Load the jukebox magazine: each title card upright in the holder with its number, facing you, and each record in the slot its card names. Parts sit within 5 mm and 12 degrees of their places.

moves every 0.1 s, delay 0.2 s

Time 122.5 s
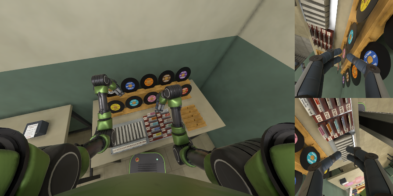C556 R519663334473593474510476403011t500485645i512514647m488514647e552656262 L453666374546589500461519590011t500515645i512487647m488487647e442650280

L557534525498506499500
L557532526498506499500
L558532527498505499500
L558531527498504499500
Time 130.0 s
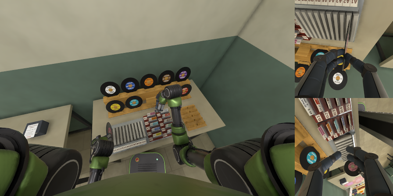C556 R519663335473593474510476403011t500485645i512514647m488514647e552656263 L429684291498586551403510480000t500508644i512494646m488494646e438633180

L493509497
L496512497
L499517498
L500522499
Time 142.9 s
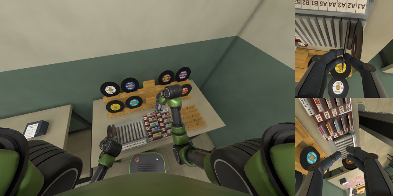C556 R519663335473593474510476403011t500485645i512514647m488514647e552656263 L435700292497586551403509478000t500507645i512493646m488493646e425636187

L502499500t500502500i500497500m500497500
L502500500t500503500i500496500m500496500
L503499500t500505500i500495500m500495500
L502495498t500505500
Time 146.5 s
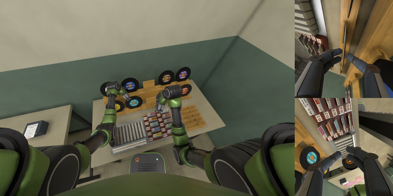C556 R519663334473593474510476403011t500485645i512514647m488514647e552656262 L457699383547588489474526593011t500515645i512487646m488486647e442647286

hold
hold
hold
hold
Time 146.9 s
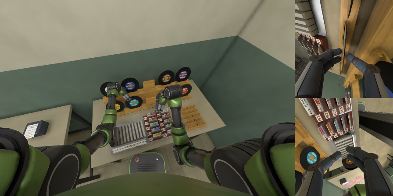C556 R519663334473593474510476403011t500485645i512514647m488514647e552656262 L457700383547588489474526593011t500515645i512487646m488486647e442647286

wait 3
Lt500496501i500504501m500505500
L501499499
Lt500495500i500505500m500505500
Lt500494500i500506500m500506500
L500496499t500496500i500504500m500503500
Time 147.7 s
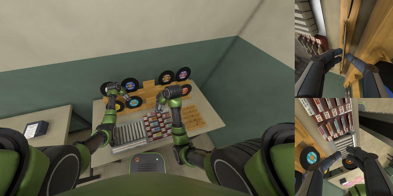C556 R519663334473593474510476403011t500485645i512514647m488514647e552656262 L457700383547588489474526593005t500512646i512489647m488490647e442647286

L500491500t500495498i500504498m500504498
L500483501t500490494i500508495m500508495
L499473502t500484491i500512494m500512494
L500466497501497500500t500486492i500511495
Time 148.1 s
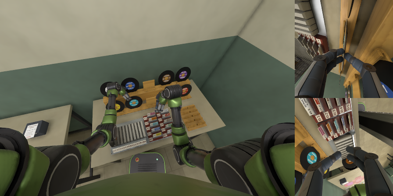C556 R519663334473593474510476403011t500485645i512514647m488514647e552656262 L457698383547588489474526593000t500508646i512493647m488493647e442647286

L501464485501492500500t500486493m500512495
L502469472502486501500
L502475461502481501500
L501482455503478501500
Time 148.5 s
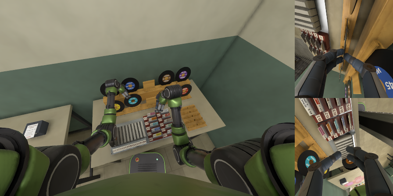C556 R519663334473593474510476403011t500485645i512514647m488514647e552656261 L457688381547588492469525592000t500507644i512493646m488493646e443649282

L499486452503476501500
L498490451503476501500
L496492449503476502500
L495495448502476502500
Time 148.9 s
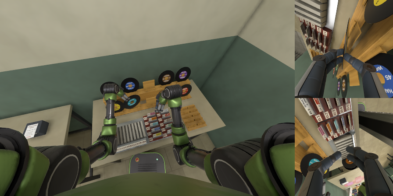C556 R519663334473593474510476403011t500485645i512514647m488514647e552656262 L457682367546589508446521581000t500507644i512493646m488493646e445655263

L495496447502476502500
L494497446502476501500
L493497445503476501500
L492498444503476501500
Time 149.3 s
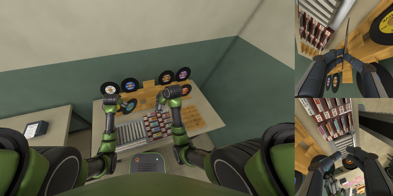C556 R519663334473593474510476403011t500485645i512514647m488514647e552656262 L455680350539589523424517563000t500507644i512493646m488493646e445658243

L492499444503476502500
L491500445503475502500
L491500447503475502500
L490501448502475502500
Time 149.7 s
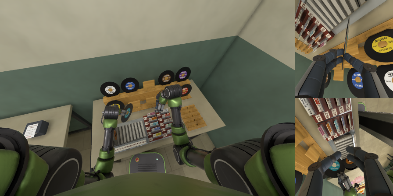C556 R519663335473593474510476403011t500485645i512514647m488514647e552656262 L452680332529588536409514540000t500507644i512493646m488493646e443655221

L490501449502476501500
L490501450502476501500
L491502451503476501500
L490503452503477502500
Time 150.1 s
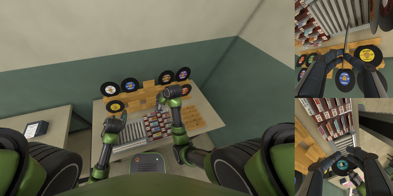C556 R519663335473593474510476403011t500485645i512514647m488514647e552656263 L449680317517588544402511515000t500507644i512493646m488493646e437650208

L490504454502479502500
L491506462502484501500
L493508474501490501500
L496507486
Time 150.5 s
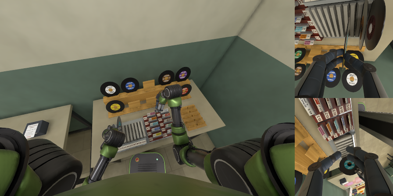C556 R519663335473593474510476403011t500485645i512514647m488514647e552656263 L445681299501586550401509486000t500507644i512493646m488493646e419642198

L499505493500498500500
Lt500487494m500513494
hold
hold
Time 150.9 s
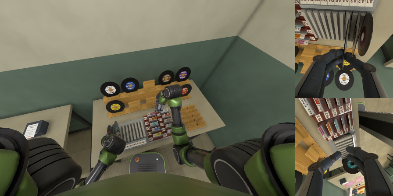C556 R519663335473593474510476403011t500485645i512514647m488514647e552656263 L443684294498586551402509480000t500507644i512493646m488493646e416640197

hold
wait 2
L501500500
hold
hold
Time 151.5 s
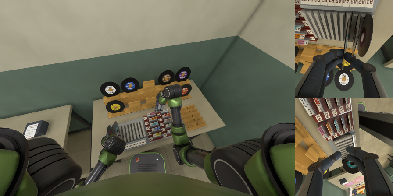C556 R519663335473593474510476403011t500485645i512514647m488514647e552656263 L443684294498586551402509480000t500507645i512493646m488493646e416640197

hold
L497502498500499500500
L493505497
L493509497
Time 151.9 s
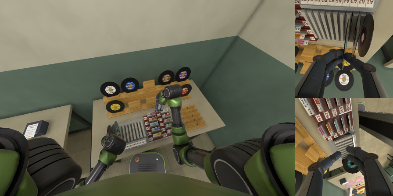C556 R519663335473593474510476403011t500485645i512514647m488514647e552656263 L443684295498586551402509480000t500507645i512493646m488493646e416640197

L495511498
L499516499
L500521499
L501526499
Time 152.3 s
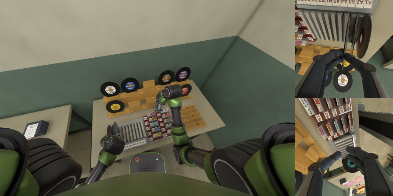C556 R519663335473593474510476403011t500485645i512514647m488514647e552656263 L441687294498586551403510479000t500507645i512493646m488493646e418639194

L502527499
L502524499
L502519500
L502511500
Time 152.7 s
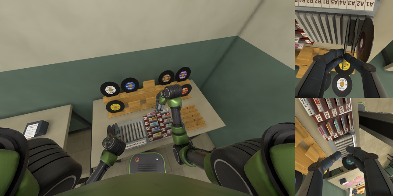C556 R519663335473593474510476403011t500485645i512514647m488514647e552656263 L442696294497586551403509479000t500507645i512493646m488493646e417639195

hold
hold
hold
Lt500490495i500508496m500510495
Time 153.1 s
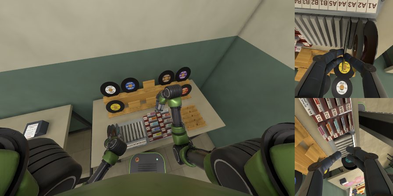C556 R519663335473593474510476403011t500485645i512514647m488514647e552656263 L442700294497586551403509479000t500507645i512493646m488493646e417640196

L501501499t500497499i500503499m500503499
L502501499t500501500i500499500m500499500
Lt500502500i500498500m500498500
L503499500t500503500i500497500m500497500
Lt500504500i500496500m500496500
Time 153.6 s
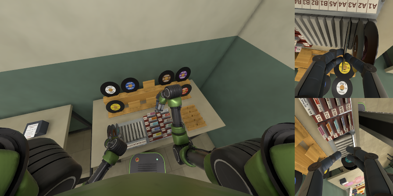C556 R519663335473593474510476403011t500485645i512514647m488514647e552656263 L442700294497586551403509479000t500509645i512492646m488492647e417640196

L503494498t500505500i500496500m500495500
L502489497t500505500i500497500
L501481498t500502500i500498500
L501473503500502500500
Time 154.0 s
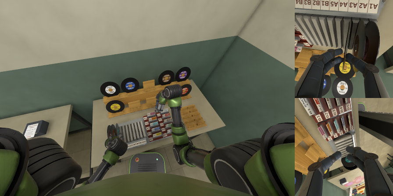C556 R519663335473593474510476403011t500485645i512514647m488514647e552656263 L443698294497586551403509479010t500514645i512488646m488487646e416640197

L500467516499506500500i500499500
L499463530499511499500
L498464543498516499500
L498466551498520499500
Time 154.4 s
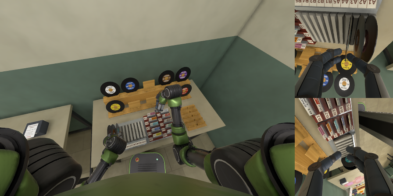C556 R519663335473593474510476403011t500485645i512514647m488514647e552656263 L443690297500586550402510483011t500515645i512487646m488486647e418640196

L498470556498522499500
L498473558498523499500
L499475560498524499500
L499477561498524499500
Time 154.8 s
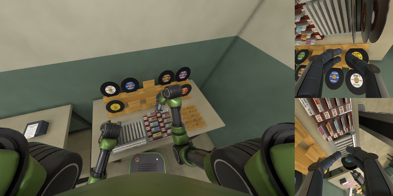C556 R519663335473593474510476403011t500485645i512514647m488514647e551656263 L443678317514588546401512508011t500515645i512486646m488486647e440650208

L500479562498524499500
L501480563498524499500
L502481564498524499500
L503483565497524499500
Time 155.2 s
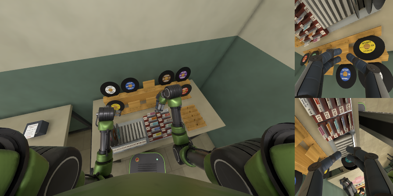C556 R519663335473593474510476403011t500485645i512514647m488514647e552656262 L443672335526589538406514532011t500515645i512486646m488486647e445656226

L503484565497524498500
L503485565498524498500
L503486565498524498500
L504487565498523498500
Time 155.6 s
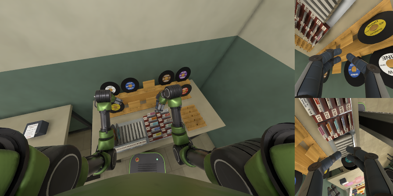C556 R519663334473593474510476403011t500485645i512514647m488514647e552656262 L445667357537589526419517556011t500515645i512486646m488486647e445657254

L504488564498523498500
L504489562498523499500
L504490561498523499500
L504492559498523498500
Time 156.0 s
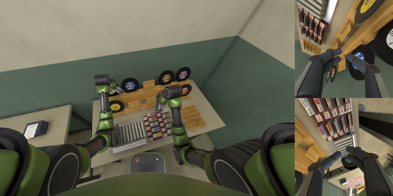C556 R519663334473593474510476403011t500485645i512514647m488514647e552656262 L446662381545589509441521578011t500515645i512486646m488486647e440647285

L504494558498522498500
L503496556499520498500
L503500548499516499500
L504505537500511499500
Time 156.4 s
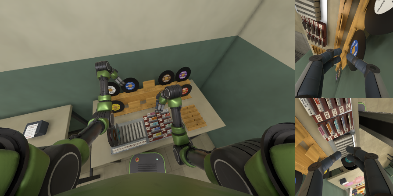C556 R519663334473593474510476403011t500485645i512514647m488514647e552656261 L447660399547588496462525589011t500515645i512486646m488486647e438636301

L505511521500506500500
L506515508
L506515500
L505513497
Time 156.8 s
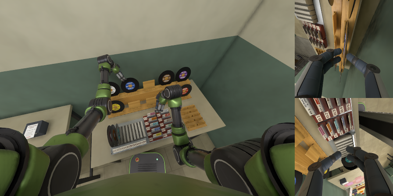C556 R519663334473593474510476403011t500485645i512514647m488514647e552656261 L448662411547587488474526593011t500515645i512486646m488486647e437622315

hold
hold
hold
hold
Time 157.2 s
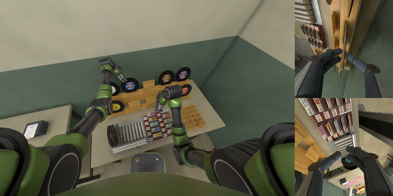C556 R519663334473593474510476403011t500485645i512514647m488514647e552656261 L449666411547588489474526593011t500515645i512486646m488486647e437623315

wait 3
L500499498
L500499498
hold
hold
Lt500497500i500504500m500504500
Lm500505500
Lt500496500i500504500m500505500
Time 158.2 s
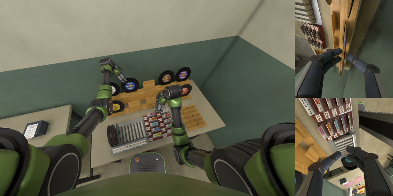C556 R519663334473593474510476403011t500485645i512514647m488514647e552656261 L449667411547588489474526593010t500514645i512487646m488487647e437623315

Lt500496501i500505500m500505500
Lt500496501m500505500
Lt500496500i500505500m500505500
Lt500497499i500502499m500502499
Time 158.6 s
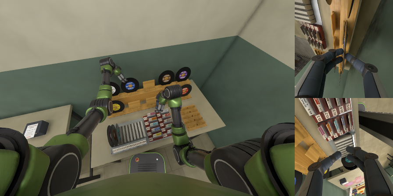C556 R519663334473593474510476403011t500485645i512514647m488514647e552656261 L449667411547588489474526593001t500510645i512492646m488492647e437623315

Lt500492495i500506497m500506496
Lt500486492i500510495m500511494
Lt500485492i500511495m500512494
L500497499
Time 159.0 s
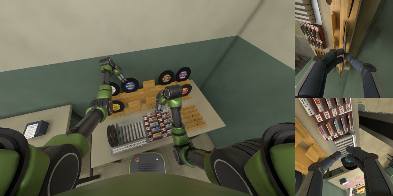C556 R519663334473593474510476403011t500485645i512514647m488514647e552656261 L449667411547588489474526593000t500508645i512494646m488494646e437623315

L500493500
L500488501
L500480502
L500475501
